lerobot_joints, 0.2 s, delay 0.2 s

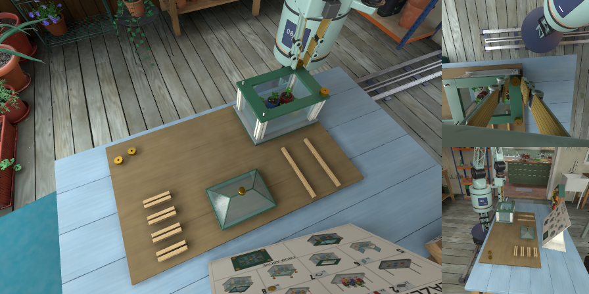R joints -22 22 142 0 15 -30, 454 173 180, 0 0 -100, -80 61 0, 35. Torso joints 167. Base. Camera 1098 393 680, -37 -34 -86, -66 75 -1
{"j1.pos": -22.3, "j2.pos": 22.3, "j3.pos": 142.2, "j4.pos": -0.3, "j5.pos": 15.4, "j6.pos": -30.1, "grip.pos": 20, "t1.pos": 166.9, "forward.pos": 0.0, "left.pos": 0.0, "turn_left.pos": 0.0}

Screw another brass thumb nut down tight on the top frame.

{"j1.pos": -22.2, "j2.pos": 22.3, "j3.pos": 142.1, "j4.pos": 0.0, "j5.pos": 15.5, "j6.pos": -68.5, "grip.pos": 20, "t1.pos": 166.9, "forward.pos": -0.1, "left.pos": 0.1, "turn_left.pos": 0.0}
